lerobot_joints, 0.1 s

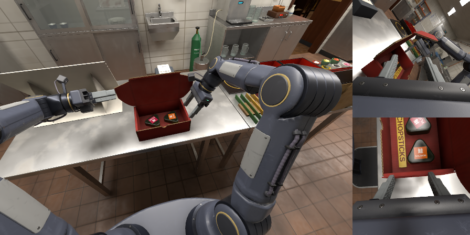R joints -11 25 -21 85 20 75 -105, 490 -185 85, -1 51 -86, 100 2 0, 70. L joints -3 25 -19 91 73 83 -69, 524 123 201, 22 -97 -11, -62 -23 75, 56. Torso joints 385. Base. Camera 48 -18 548, 65 -16 -74, -23 -97 0
{"right_j1.pos": -11.4, "right_j2.pos": 24.8, "right_j3.pos": -21.1, "right_j4.pos": 84.6, "right_j5.pos": 19.9, "right_j6.pos": 75.1, "right_j7.pos": -105.0, "right_grip.pos": 63, "left_j1.pos": -2.8, "left_j2.pos": 24.9, "left_j3.pos": -18.8, "left_j4.pos": 90.6, "left_j5.pos": 73.3, "left_j6.pos": 82.7, "left_j7.pos": -69.1, "left_grip.pos": 51, "t1.pos": 385.5, "forward.pos": 0.0, "left.pos": 0.0, "turn_left.pos": 0.0}

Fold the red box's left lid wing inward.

{"right_j1.pos": -11.7, "right_j2.pos": 25.0, "right_j3.pos": -21.2, "right_j4.pos": 85.0, "right_j5.pos": 19.5, "right_j6.pos": 74.5, "right_j7.pos": -104.7, "right_grip.pos": 64, "left_j1.pos": -1.4, "left_j2.pos": 27.7, "left_j3.pos": -19.3, "left_j4.pos": 81.2, "left_j5.pos": 64.4, "left_j6.pos": 86.8, "left_j7.pos": -80.4, "left_grip.pos": 51, "t1.pos": 385.0, "forward.pos": 0.0, "left.pos": -0.1, "turn_left.pos": 0.0}
